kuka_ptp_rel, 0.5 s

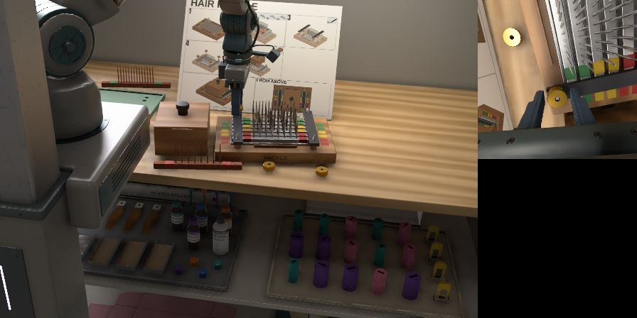R joints 39 52 13 101 -22 29 -102, 511 -247 65, 0 0 -100, -100 -3 0, 36. Torso joints 585. Base. Camera -883 -466 716, 86 13 -49, 16 -99 2

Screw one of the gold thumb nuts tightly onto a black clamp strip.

PTP_REL {A1 4.41, A2 1.11, A3 5.93, A4 0.01, A5 -8.97, A6 1.99, A7 -19.68}
GRIP(0.0)
